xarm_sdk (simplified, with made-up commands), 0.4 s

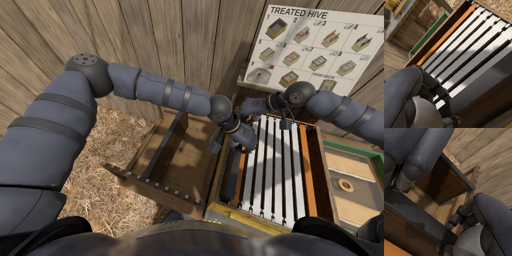R 488 -221 341, 13 -5 -99, 35 94 0, 8, tips 15 32 124, 15 65 125, 6 45 63, -10 43 56, -22 41 51. L 357 -174 340, 12 -5 -99, 34 94 0, 9, tips 16 -30 124, 16 -63 125, 6 -45 63, -10 -43 56, -22 -42 51. Base. Head 0 54. Camera 123 -1 807, 58 0 -81, 0 -100 0
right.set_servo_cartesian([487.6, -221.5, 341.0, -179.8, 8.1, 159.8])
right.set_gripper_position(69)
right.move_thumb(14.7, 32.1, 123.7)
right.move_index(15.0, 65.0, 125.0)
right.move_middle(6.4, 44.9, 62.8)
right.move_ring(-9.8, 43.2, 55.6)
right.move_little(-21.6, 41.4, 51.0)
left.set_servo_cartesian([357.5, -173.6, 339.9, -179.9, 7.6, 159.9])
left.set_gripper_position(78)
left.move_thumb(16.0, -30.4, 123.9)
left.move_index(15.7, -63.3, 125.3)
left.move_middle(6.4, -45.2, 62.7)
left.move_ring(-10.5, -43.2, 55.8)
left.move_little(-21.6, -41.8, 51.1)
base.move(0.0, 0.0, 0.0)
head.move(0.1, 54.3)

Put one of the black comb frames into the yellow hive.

right.set_servo_cartesian([487.1, -220.9, 284.1, -179.9, 8.3, 159.7])
right.set_gripper_position(0)
right.move_thumb(21.5, 71.3, 102.7)
right.move_index(23.7, 23.3, 101.2)
right.move_middle(6.3, 44.6, 63.4)
right.move_ring(-9.9, 43.5, 55.4)
right.move_little(-21.2, 41.4, 51.0)
left.set_servo_cartesian([357.5, -174.0, 283.2, -179.8, 7.7, 160.0])
left.set_gripper_position(0)
left.move_thumb(20.4, -72.5, 101.9)
left.move_index(23.9, -21.5, 101.2)
left.move_middle(6.4, -44.5, 62.6)
left.move_ring(-10.7, -43.5, 55.5)
left.move_little(-21.2, -41.7, 51.1)
